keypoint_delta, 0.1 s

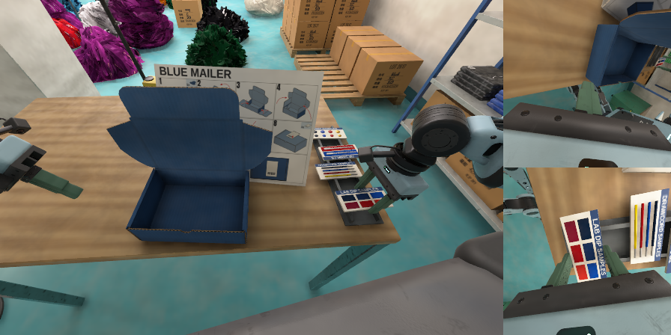R 288 418 255, -14 99 -3, -15 1 99, 57. L -361 333 216, 56 83 -2, 83 -56 -3, 0. Base. Head -13 50. Camera 472, 0 77 64, 100 0 0

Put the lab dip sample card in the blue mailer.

R468467498498500508502500491 L500500500 B500500500 E499500
